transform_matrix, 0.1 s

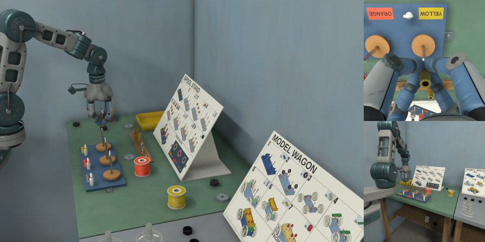R 512 155 939, 0 3 -100, 54 84 3, 8, tips 0 -12 157, 14 0 157, 0 15 157, -14 0 157. Base. Camera 698 -1315 1544, 8 92 -39, 100 -9 0
matrix: -0.839 0.544 0.005 0.512 0.544 0.838 0.028 0.155 0.011 0.026 -1.000 0.939; gripper: 0.008; thumb: 0.000 -0.012 0.157; index: 0.014 0.000 0.157; middle: 0.000 0.015 0.157; ring: -0.014 0.000 0.157
base: 0.000 0.000 0.000

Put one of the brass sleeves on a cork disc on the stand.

matrix: -0.839 0.544 0.005 0.512 0.544 0.838 0.028 0.155 0.011 0.027 -1.000 0.934; gripper: 0.000; thumb: 0.000 -0.001 0.152; index: -0.003 0.001 0.147; middle: 0.000 -0.004 0.147; ring: 0.003 0.001 0.147
